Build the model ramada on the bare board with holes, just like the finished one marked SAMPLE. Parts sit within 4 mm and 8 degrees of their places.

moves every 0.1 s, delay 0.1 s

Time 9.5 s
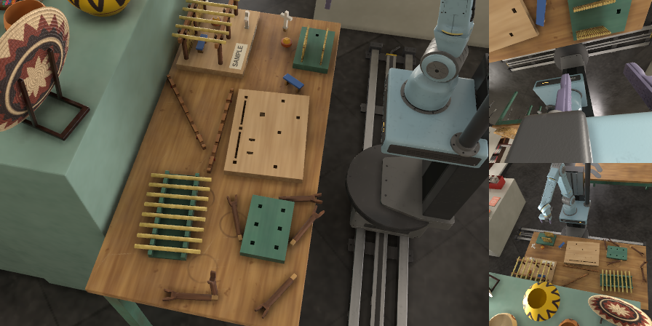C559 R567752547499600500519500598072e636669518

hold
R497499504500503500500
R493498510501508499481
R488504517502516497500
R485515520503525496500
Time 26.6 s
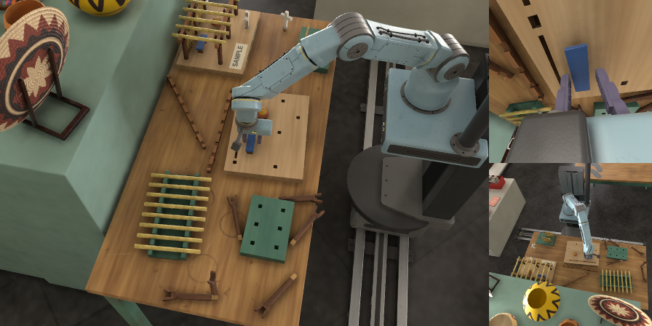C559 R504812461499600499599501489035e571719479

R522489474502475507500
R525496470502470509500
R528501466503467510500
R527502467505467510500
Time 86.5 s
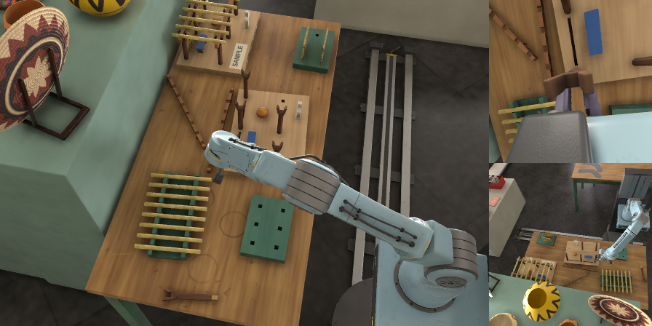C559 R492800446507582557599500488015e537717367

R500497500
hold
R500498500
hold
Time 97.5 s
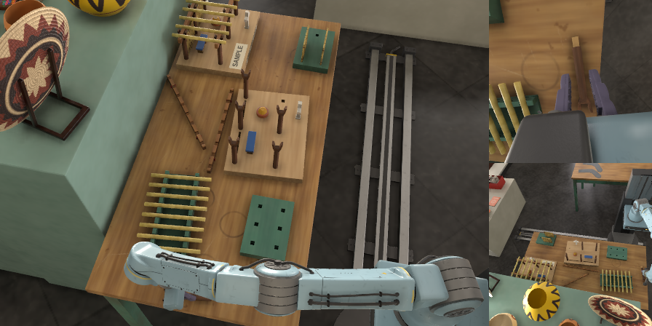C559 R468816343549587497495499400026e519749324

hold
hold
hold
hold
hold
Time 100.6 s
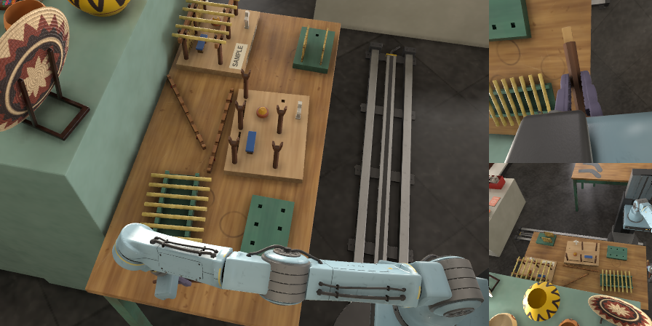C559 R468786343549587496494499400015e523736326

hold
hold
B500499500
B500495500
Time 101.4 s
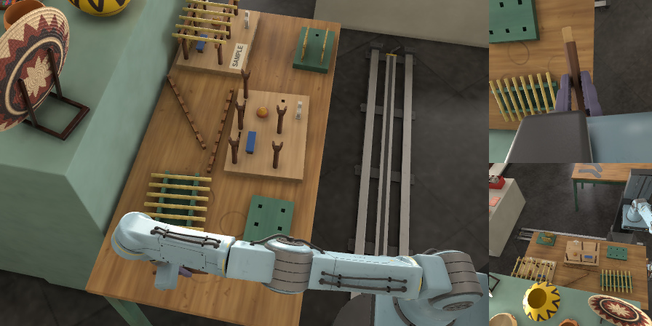C559 R470781347549587496494499400015e524735332

B500453500
B500446501
B499442501
B499439500
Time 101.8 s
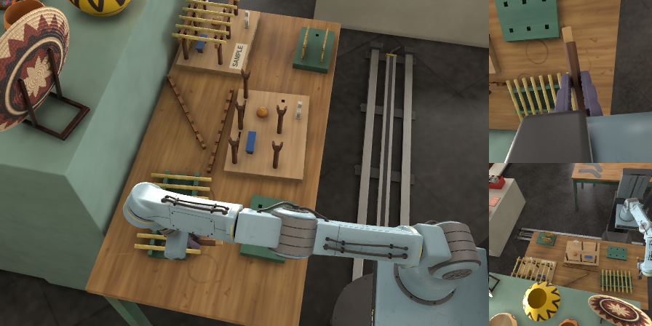C559 R473781367549587496494499400015e528735352

B500436500
B499434500
B499434500
B500435500
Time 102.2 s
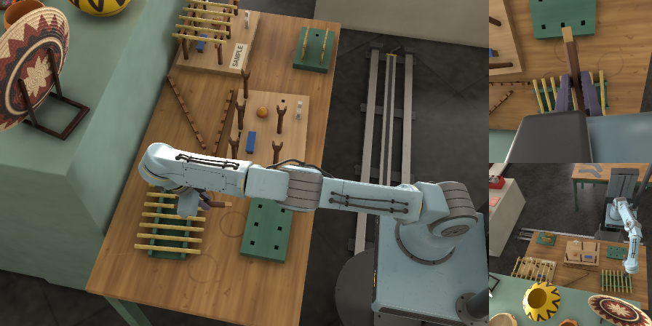C559 R479781395549587496494499400015e534735379

B499436501
B499440501
B500445500
B499451500
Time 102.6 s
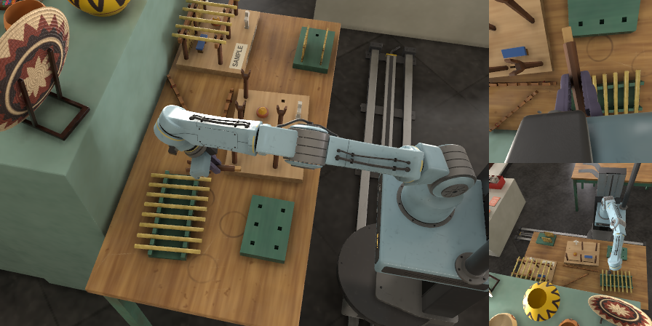C559 R485781421549587496494499400015e539735406

B499458500
B500465500
B500474500
B500482500
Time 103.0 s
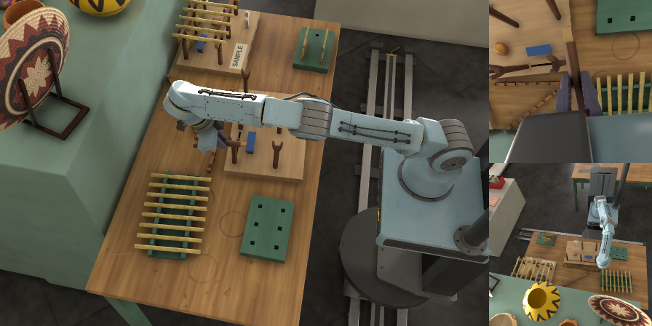C559 R488781440549587496494498400015e543735425

B500492500
hold
hold
R501488502499499501500 B500500500
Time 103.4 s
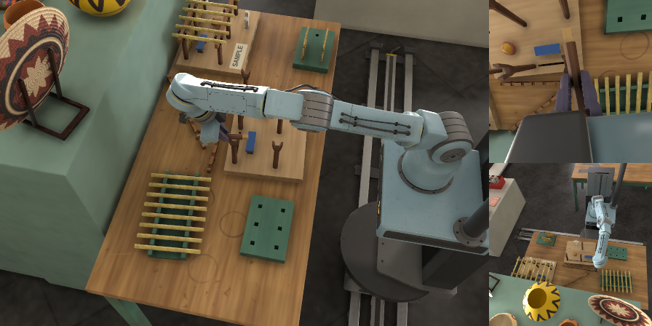C559 R489781445549587496494499400015e544735430

R503477505496498502500
R509474514489494504500
R515480524483489507500
R522488533478485511500
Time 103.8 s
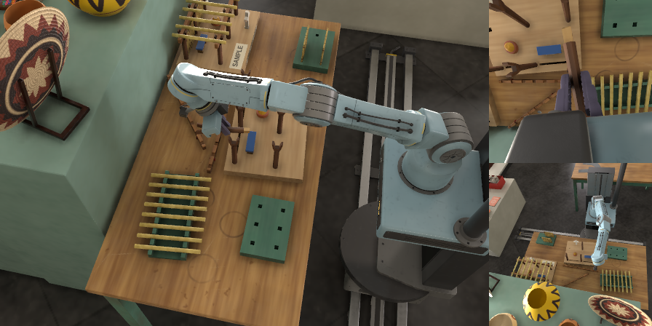C559 R491773447546588492499491400015e546728432

R526496536476484514500
R527503539476484516500
R526507539477483517500
R526509538478483518500
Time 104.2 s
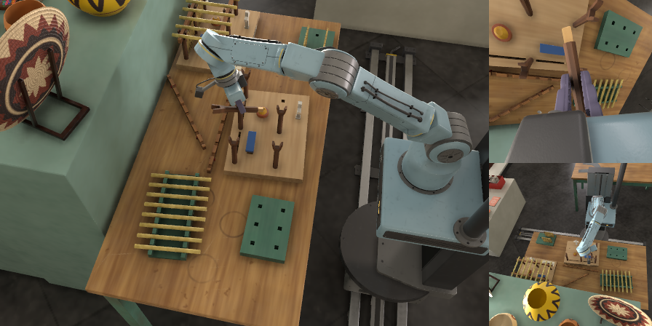C559 R501771463533590470527461412015e556711442

R526510539479484519500
R526509539480484520500
R526510538481484521500
R526513538481485523500
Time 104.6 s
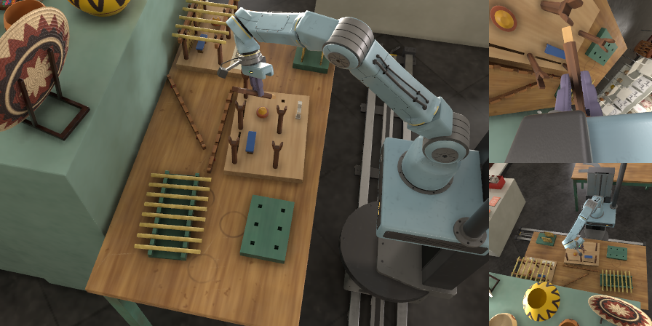C559 R513775480517584449560450438015e565705460

R526515537482486524500
R526518537483487525500
R524521535484488525500
R522527532484489527500
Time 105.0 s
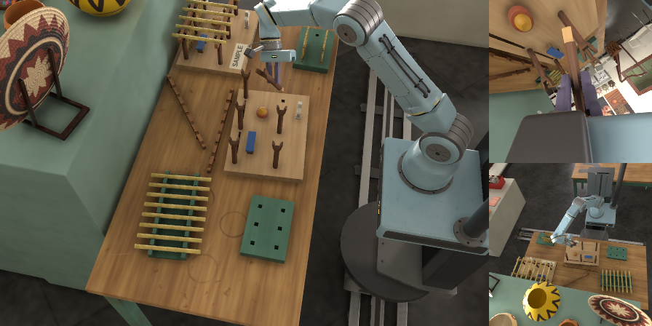C559 R524781496502571430587464466015e574707482

R518531527486490526500
R514532519489492522500
R507530510493495515500
R503524504497498508500
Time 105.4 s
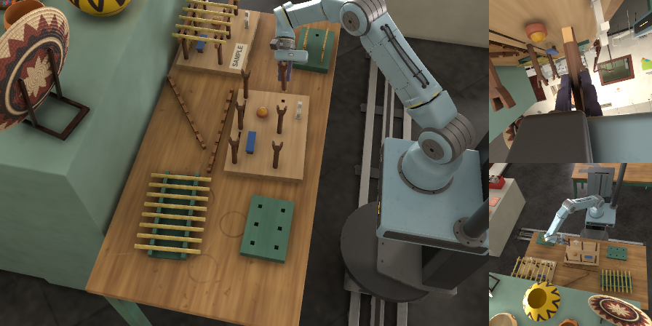C559 R532794508490553416599494485015e582720502

R501518501
R500510500
R500503500500500500500
R500500500
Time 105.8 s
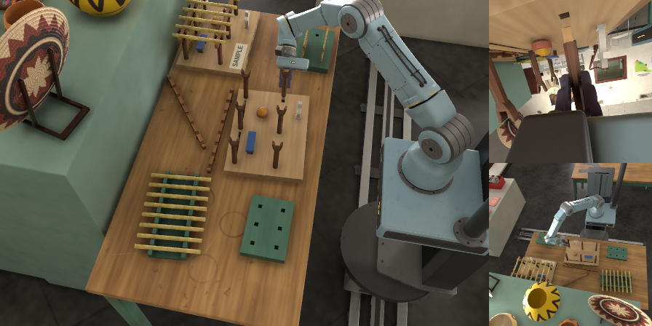C559 R533802509488550414599501487015e582726506

hold
hold
hold
R501504500500499500500
R501508500500498500500
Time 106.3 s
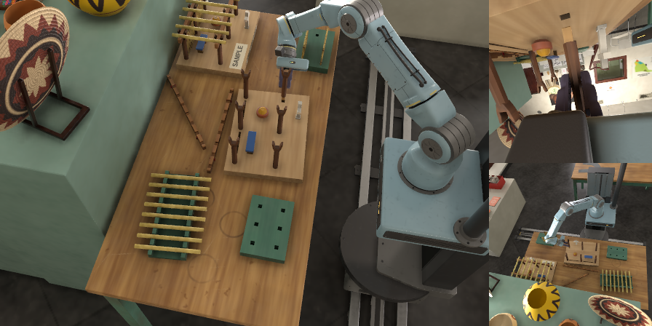C559 R533802509488550414599501487015e582726506

R500509500500498500500
R500508500
R500506500
R500503500
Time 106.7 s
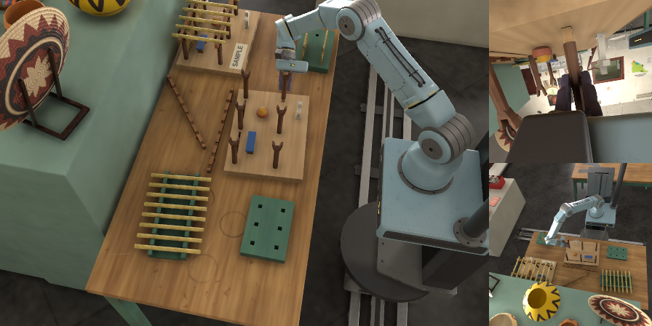C559 R533806509490550414599501489015e581729507

R500501500
hold
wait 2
R500503500
R500506500
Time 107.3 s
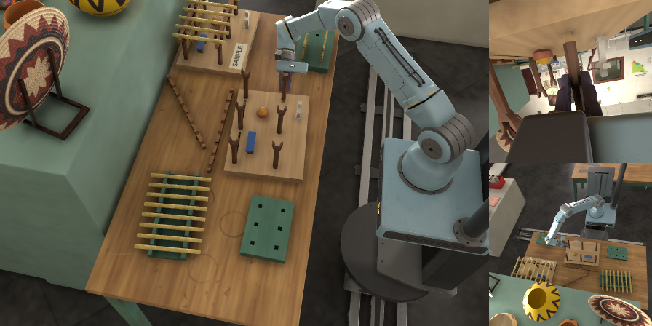C559 R533807509490550414599501489015e581730507

R500507500
R500506500
hold
hold
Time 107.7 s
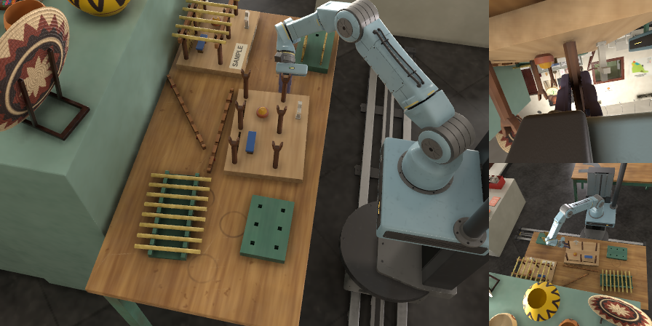C559 R533809509490550414599501489015e581732508

R500501500
hold
R500501500500500500511
hold
hold
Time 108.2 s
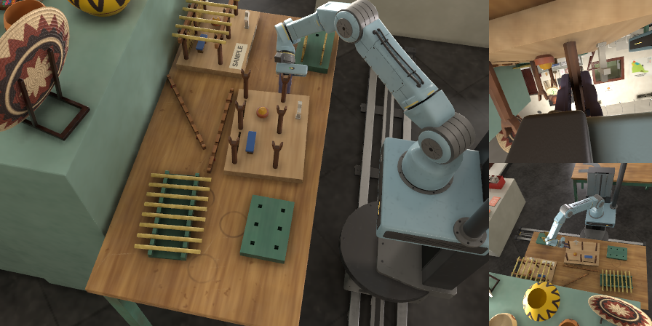C559 R533810509490550414599501489017e581732508

hold
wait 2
R499499500
R498498503
R499494512
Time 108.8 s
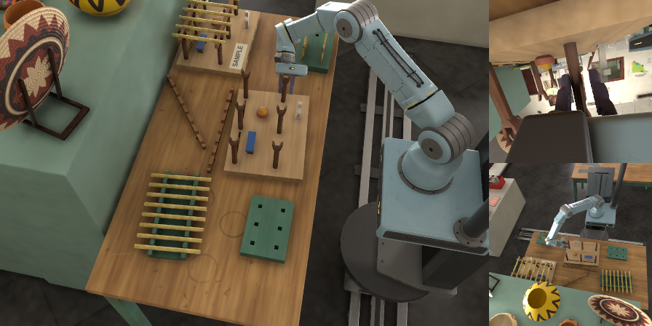C559 R533810509490550414599501489026e580732508

R502488522501500500500
R506481528506500499500
R508477532513501497490
R513477540522502496500
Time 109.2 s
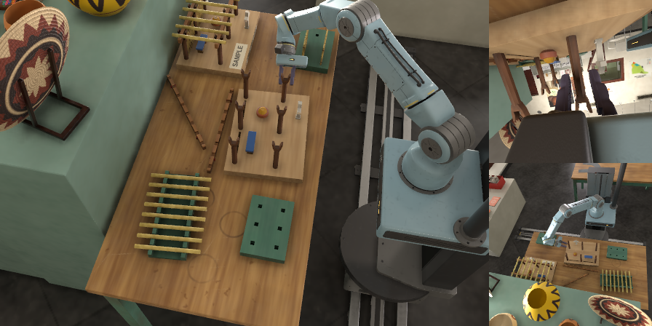C559 R534805517490553416599501489026e583732509

R518481547527502495500
R521484550529502494500
R522487550529502494500
R523488551530503495500
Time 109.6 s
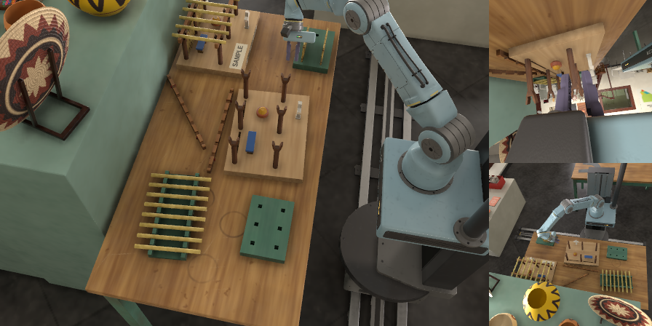C559 R541796537493581441599498486016e585721505

R524490552530503495500
R522495549528503496500
R520500545526502496500
R514506531518502497500
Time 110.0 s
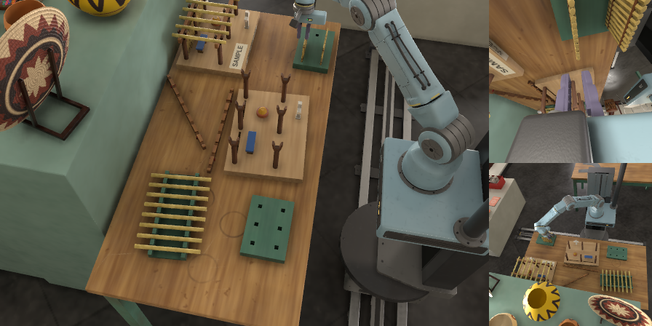C559 R551792559497598481598499480016e587713501

R508511518510501499500
R504510508505500499500
hold
hold
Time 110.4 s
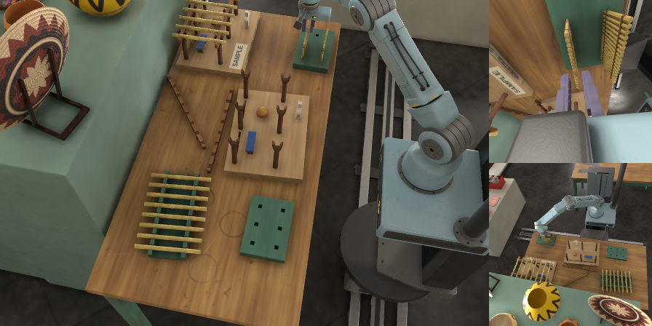C559 R555795569500600499598500479016e586713500

hold
R499511500500501501500
R499521500
R501522500
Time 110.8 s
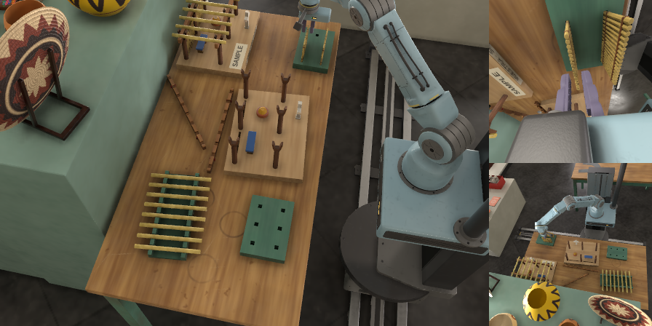C559 R555797568500600500598500478016e586714500

R502515500
R502507500
hold
hold
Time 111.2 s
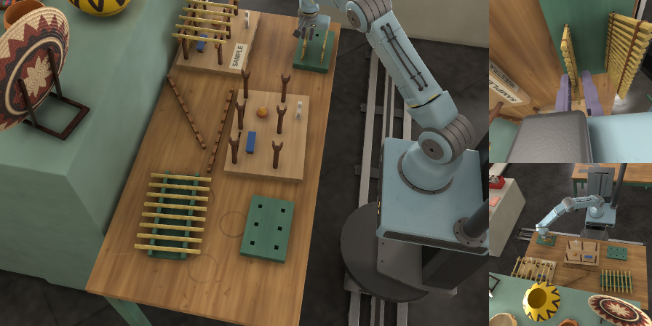C559 R555804568499600500598501478016e585716502

R500500500500500500484
hold
hold
hold
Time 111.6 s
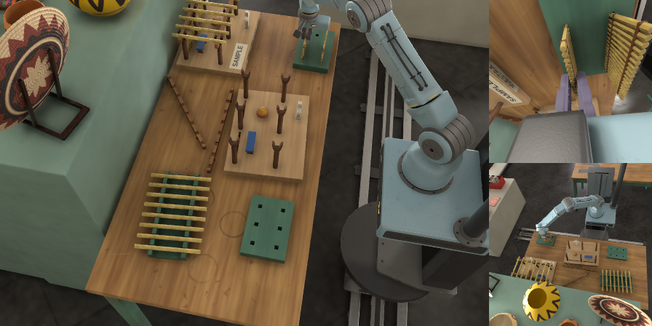C559 R556804568499600500598501478006e585716502

hold
hold
hold
hold
R500487500
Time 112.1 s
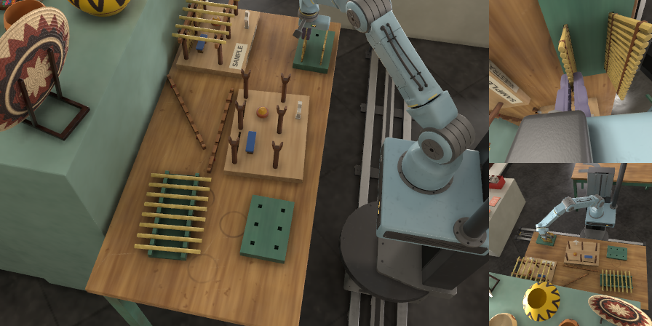C559 R556804568500600500597500478005e585716502

R498473498
R492462490
R484460480500499500500
R479460472
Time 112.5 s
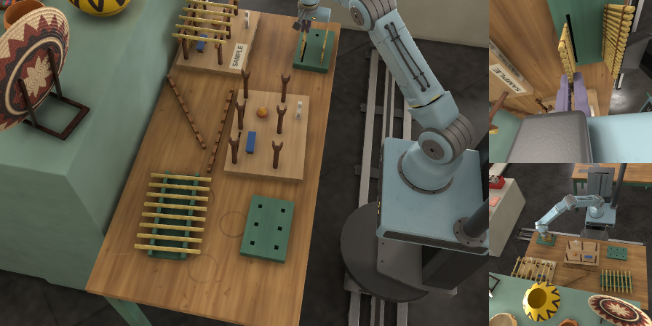C559 R553792566499600500598501478005e586711498

R475462468500499500500
R474465467
R474466466499499500500
R474467467499498500500
